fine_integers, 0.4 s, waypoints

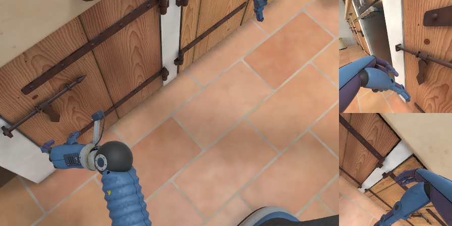R 708 -311 693, 0 0 -100, 100 0 0, 116, tips 15 -27 139, 23 111 142, 6 111 142, -11 111 137. L 787 222 461, 62 -12 -78, -32 -94 -12, 35, tips 15 -6 144, 15 -76 142, 6 -35 80, -9 -32 71. Camera 393 182 1427, 26 -22 -94, -65 -76 0
70770,-31124,69295,-22203,-22186,5,11620,1503,-2702,13872,2304,11070,14224,605,11095,14215,-1055,11149,13747,78745,22159,46141,-29114,5509,-10425,3462,1538,-559,14375,1497,-7577,14220,622,-3466,7979,-850,-3157,7050

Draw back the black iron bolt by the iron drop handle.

70862,-33774,69291,-22222,-22198,20,11620,1502,-2701,13872,2305,11069,14224,606,11094,14215,-1056,11148,13747,82846,20677,43579,-28950,1465,-12132,3323,1448,-648,14388,1500,-7623,14217,631,-3380,8021,-850,-3155,7017
